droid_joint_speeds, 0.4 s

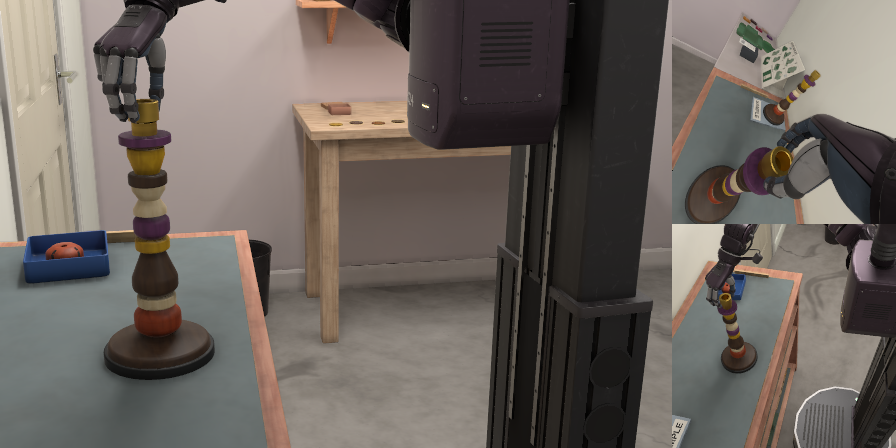R joints 121 29 -112 108 -80 42 -156, 473 31 1191, 0 0 -100, 57 82 0, 39, tips 13 13 104, 20 65 105, 5 65 105, -8 34 55, -17 33 50. Torso joints 770. Base. Camera 477 1033 1359, -22 -93 -30, -97 23 0

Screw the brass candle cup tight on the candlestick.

[0.03, -0.02, -0.03, 0.01, -0.03, -0.01, 0.08, 0.64, 0.000, 0.013, 0.000, 0.000, -0.012, 0.000, 0.000, -0.013, 0.000, 0.000, 0.000, 0.000, 0.000, 0.000, 0.000, 0.002, 0.000, 0.000, 0.000]
